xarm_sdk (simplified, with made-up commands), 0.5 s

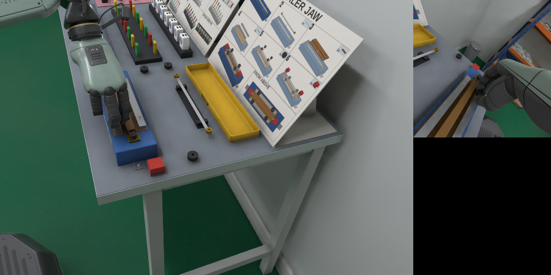R 529 -101 876, -1 0 -100, -5 -100 0, 13, tips 20 41 148, 31 73 149, 8 73 149, -13 49 72. Base. Camera 375 -690 1361, 42 60 -68, 86 -51 7
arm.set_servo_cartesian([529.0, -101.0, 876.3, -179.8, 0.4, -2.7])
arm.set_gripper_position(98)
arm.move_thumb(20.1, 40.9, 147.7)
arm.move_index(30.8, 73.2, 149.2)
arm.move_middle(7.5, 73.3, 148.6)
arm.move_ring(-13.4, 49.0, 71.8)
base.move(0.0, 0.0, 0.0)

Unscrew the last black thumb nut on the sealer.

arm.set_servo_cartesian([526.9, -101.5, 877.4, -179.9, -0.2, 40.4])
arm.set_gripper_position(4)
arm.move_thumb(21.2, 57.7, 141.7)
arm.move_index(28.8, 64.2, 146.2)
arm.move_middle(7.7, 66.3, 145.7)
arm.move_ring(-13.5, 52.1, 67.0)
base.move(-0.2, 0.0, 0.0)
